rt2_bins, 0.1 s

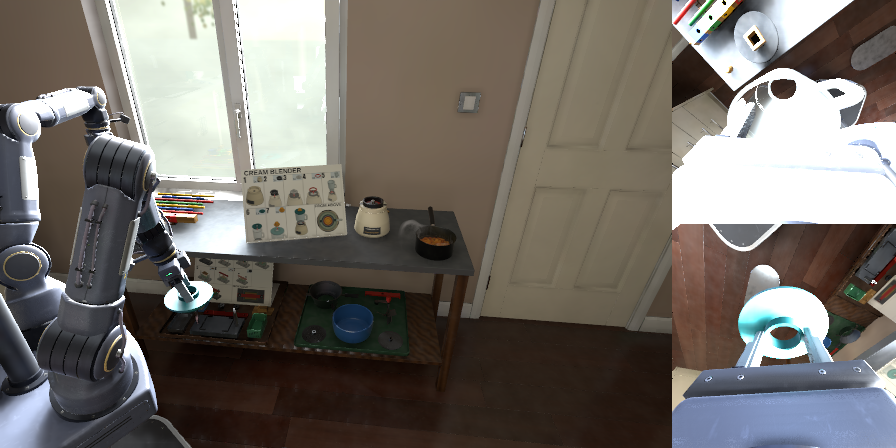R 342 -34 149, 23 -12 -97, 46 89 0, 55. L 414 498 367, 0 0 -100, -9 -100 0, 80. Base. Camera -26 -880 811, 67 57 -48, 64 -76 0

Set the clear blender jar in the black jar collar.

0 128 128 128 128 128 128 151 128 128 128 128 128 128 61 126 125 128
